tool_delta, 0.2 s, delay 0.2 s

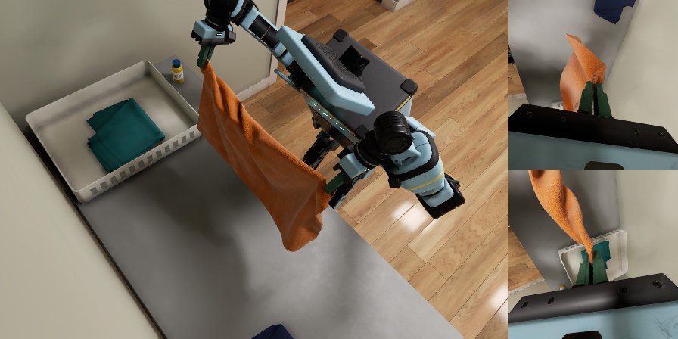R -102 825 887, -32 90 -28, -69 -43 -58, 4. L 241 827 478, -43 89 -14, -69 -42 -59, 5. Base. Camera 1367, 5 84 53, 100 -6 0

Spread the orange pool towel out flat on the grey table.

R501500499500500500502 L501500499500500500495 B502482500
